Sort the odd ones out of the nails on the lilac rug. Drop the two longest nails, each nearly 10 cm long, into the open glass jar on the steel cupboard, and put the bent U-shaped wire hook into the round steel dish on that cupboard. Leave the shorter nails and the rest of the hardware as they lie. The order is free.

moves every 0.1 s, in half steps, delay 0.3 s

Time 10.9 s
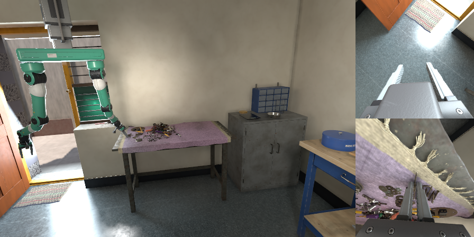C517 R352685704532588534427500568003e334587640 L168674593467591524561501579056e240588564

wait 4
R500492500
R502484499
R508464499502498499500
R519446500506494500500
R536426501510490499500
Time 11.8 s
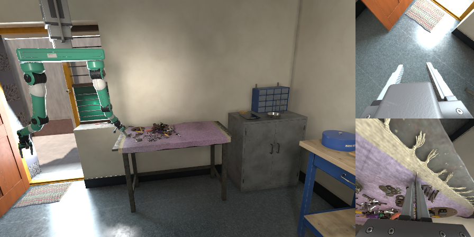C517 R352684704532588534427500568003e334588639 L168674593467591524561501579056e240588564

R551412501514488498500
R559406500515486495500
R559410500515488495500
R551428501513490494500
R538448500509492495500
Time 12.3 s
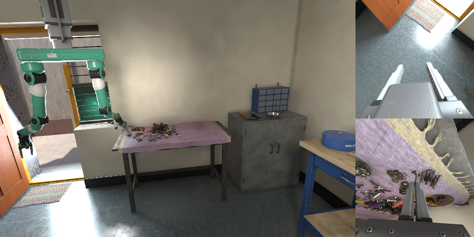C517 R359669704530586542423496563003e335590623 L168674593467591524561501579056e240588564

R521470502
hold
R503496501502500499500
hold
hold
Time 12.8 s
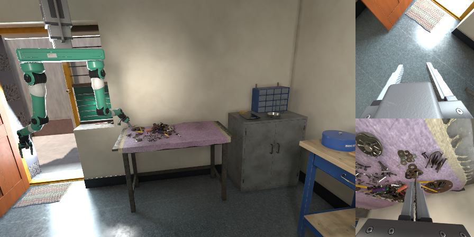C517 R366659704530582549419494559003e334590617 L168674593467591524561501579056e240588564

B500499499
B497493491
B492480475
B486466456
B482454442
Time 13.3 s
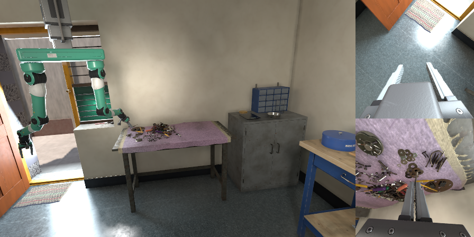C517 R367659704530582549419494559003e334590617 L168674594467591524561501579056e240588564

B479447433
B477445430
B477447432
B481454441
B486465454
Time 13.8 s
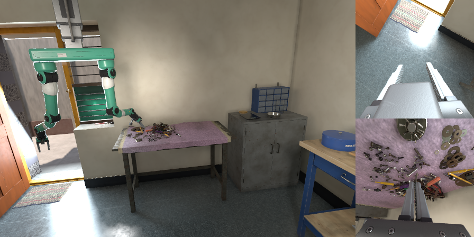C517 R407659694538582543431494572003e356590615 L192674621472591529574501567056e254588577

B492479472
B497490487
B500489486
B500478472
B499462453
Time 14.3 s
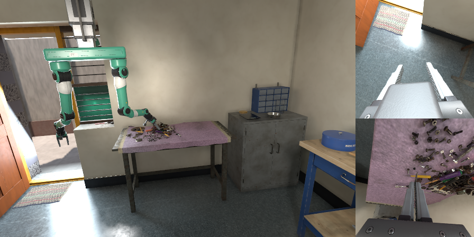C517 R443659678545582536444494583003e383590608 L219674642477592533584502554056e276588590

B498450439
B498443431
B498441429
B498445433
B498453442
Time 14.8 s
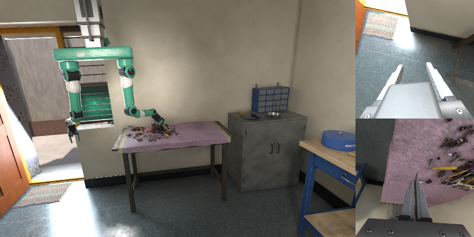C517 R473659664550582529458494591003e402590604 L246674665483591537592501539056e294588605

B499465456
B500479474
B501491488
B504489485
B509477470
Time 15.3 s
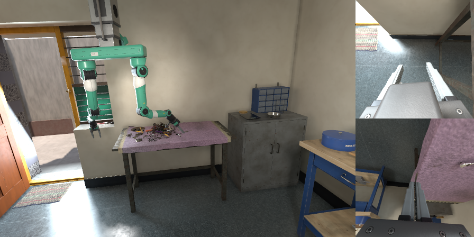C517 R505658643555582519476494597003e424590597 L282674686490592539598501522056e318588617

B513462451
B516451438
B518444430
B519443429
B517447433
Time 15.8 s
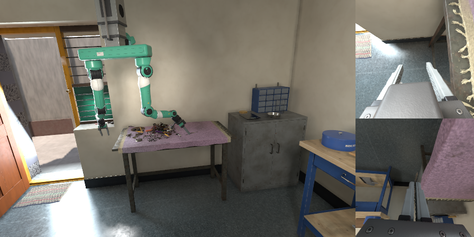C517 R522659630556582512488494599003e437590595 L306674700495591540600501509056e334588628

B514456444
B511468458
B507482476
hold
hold
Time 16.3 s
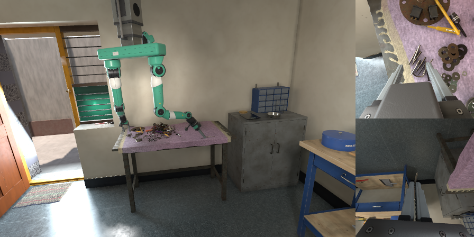C517 R550658605558582500508494599003e457590588 L352674717503592540599501489056e362588640

hold
hold
hold
hold
L499506498500500500460
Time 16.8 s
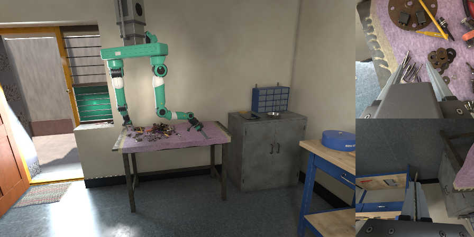C517 R552659602558582499511494599003e460590587 L357674719504591540599501487056e368588642

L498512494497500499460
L497524490496502499460
L496532487496502499460
L496538487496502499473
L496538489
L498532492
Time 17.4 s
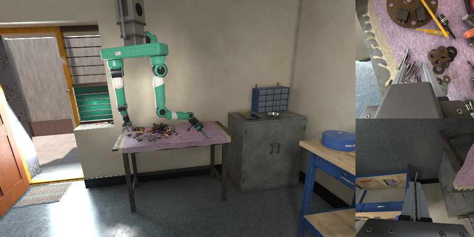C517 R552659602558582499511494599003e461590587 L357676718505592539599501486032e368588643

L499522496
L499512498
hold
hold
hold
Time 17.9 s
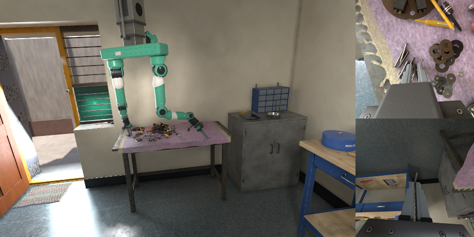C517 R552659602558582499511494599003e461590587 L357683716505593537599500485012e366587648

L499502498
L500506500
L500510500
L500512500
L500512500
L500500500
hold
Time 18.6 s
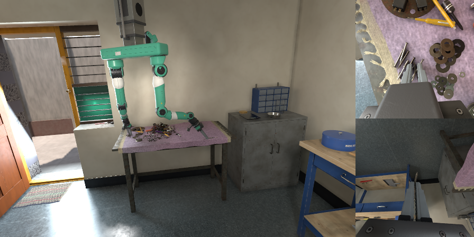C517 R552659602558582499511494599003e461590587 L357684716505593537599500485012e365586650

hold
hold
hold
hold
hold
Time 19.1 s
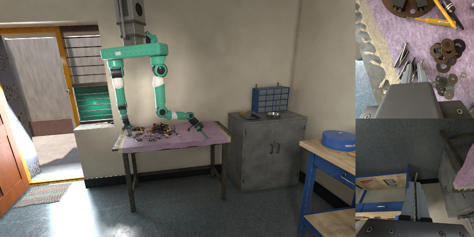C517 R552659602558582499511494599003e461590587 L357684716505593537599500485012e365586650

L500500500500500500488
hold
hold
hold
hold
hold
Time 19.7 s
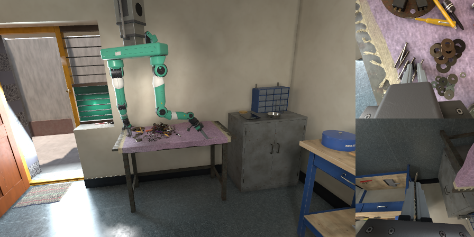C517 R552659602558582499511494599003e461590587 L356684716505593537599500485003e365586650

R501492516510506499500 L496496495
R503484537525514498500 L491494490
R505472568544526499500 L484490484
R505462589559534500500 L483484480
R504452604568538501500 L494470487500502500500
R499448608571540507500 L513456496500504500500
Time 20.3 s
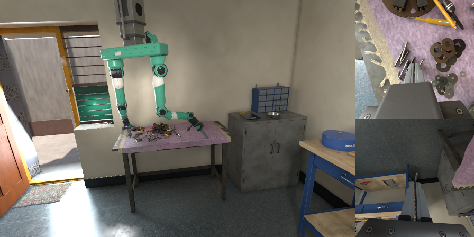C517 R552657605558581502515486598003e461590587 L356684715505593537599500485002e366587647

R493446609573538510500 L550450511503510501500
R489444611574536514500 L585454523506518504500
R483440610573534519500 L614460529509522503500
R478438608572532523500 L628464526511526503500
R471436606572530527500 L632464519513526500500
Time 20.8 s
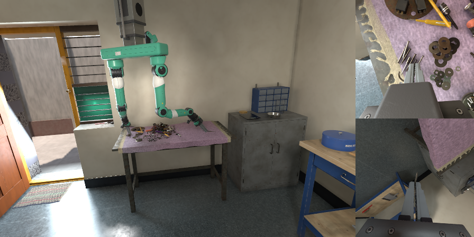C517 R552648624559578522539448576003e461590586 L357677714506593537599501483002e368588641

R465434606572528529500 L633462510513526500500
R460432603570526534500 L635462501514524498500
R453430601569524539500 L637460494513524496500
R447428597567522544500 L636460484515524493500
R442426594566520548500 L633458476514526491500
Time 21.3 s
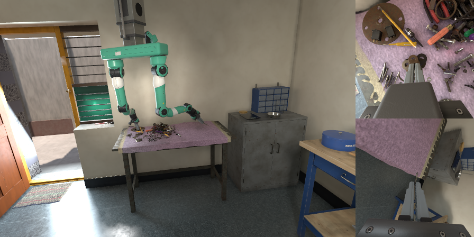C517 R548635647556569547563429530003e462590586 L382669718510590543594506467002e372589636

R436422590565516551500 L630456467514526491500
R433422586561514554500 L630456459512524490500
R427420580559510559500 L627454451511524488500
R425422574555508560500 L623454444511524488500
R433432561546506552500 L618452435510524486500
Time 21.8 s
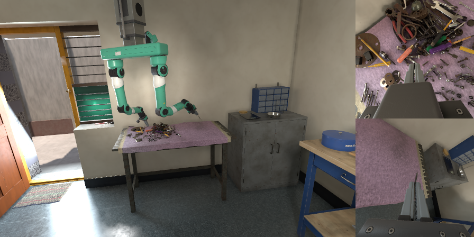C517 R535618669544555571587453483003e462590586 L413659714522584550587507450002e374590631

R447448544534504542500 L613452428510524484500
R469468527521500525500 L609450419509524482500
R485484511 L604452412507524481500
L599450408507524481500
L590450406505524482500
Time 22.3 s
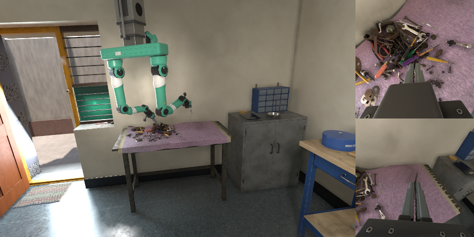C517 R522605682531543585595494468003e462590586 L436650703535578552579505439002e373590628

L574456416503522484500
L556466432502518487500
L533480458
hold
L504498494499502498500
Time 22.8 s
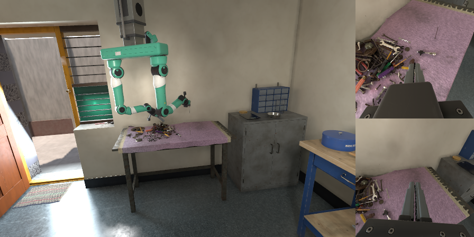C517 R520603684528541587595500469002e462590586 L457638683554569548567499426002e369590626

hold
hold
hold
hold
hold
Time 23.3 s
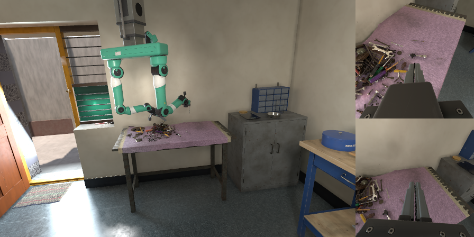C517 R520603684528541587595500469002e462590586 L460637679558568546564497423002e369590626

hold
B501499500
B502495501
B505488502
B508481504
B512474505
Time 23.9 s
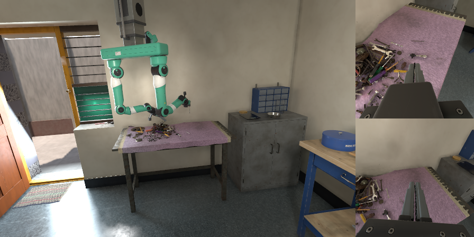C517 R521603684528541587595500469002e463590586 L460637679558568546564497423002e370590626

B515468506
B517463507
B519458509
B522452510
B525447511
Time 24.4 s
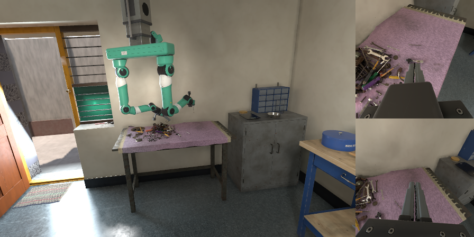C517 R532603686527541587596500470002e474590587 L472637680557568546565497424002e380590625

B526443511
B528440512
B529437512
B531434513
B532432514
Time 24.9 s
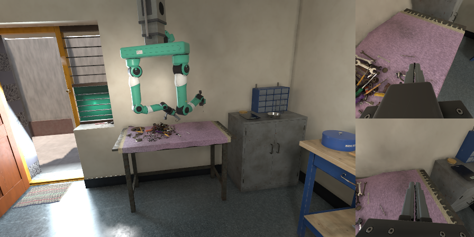C517 R558603691524541588597500474002e502590590 L498637683555568549568497427002e406590625

B532430514
B532429514
B533429514
B533430514
B532431514
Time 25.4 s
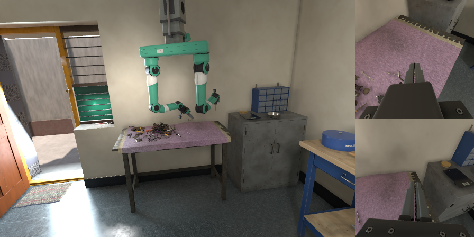C517 R592603699520541589598500479002e540590595 L532637688553568551571497430002e443590626

B531433513
B530435513
B529438512
B527441512
B525445511
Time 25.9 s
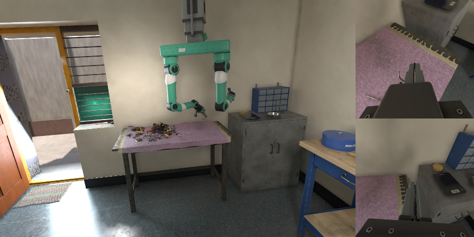C517 R626603708515541590599500483002e579590603 L567637695550568554575497434002e481590628

B523450510
B521455509
B519460508
B516465507
B513471506
